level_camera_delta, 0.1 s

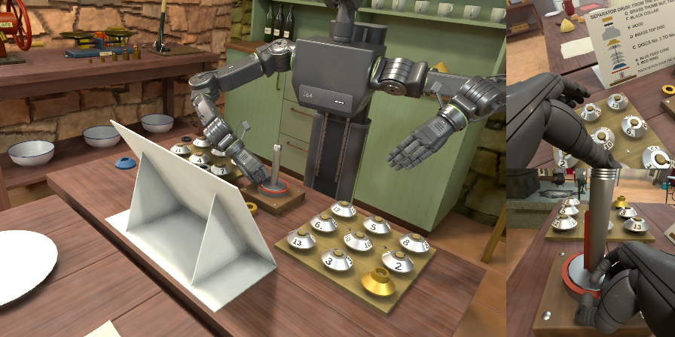R 80 534 1011, 57 79 24, 45 -5 -89, 6, tips 14 26 91, 15 54 91, 6 37 62, -8 35 54, -18 33 50. L 368 334 795, -37 87 34, 67 0 74, 81, tips 13 10 103, 18 -89 104, 3 -90 105, -11 -90 102, -24 -88 86. Base. Camera 1346, 3 45 89, 100 -8 0

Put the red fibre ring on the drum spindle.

R489478497500499500502t500499500i499505502m500500500r500499501l499500500 L501500500500500500500 B500500500
